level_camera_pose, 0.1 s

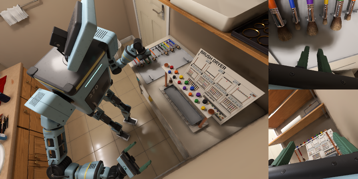R -104 684 74, 77 -45 45, 61 31 -73, 99. L -35 842 825, 34 93 -15, 94 -32 13, 22. Base. Camera 906, -17 82 54, 98 20 0
R474671269577455545561531427099 L491711456534593485594468513022 B500500500

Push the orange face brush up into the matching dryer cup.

L480708468518598487596486525022
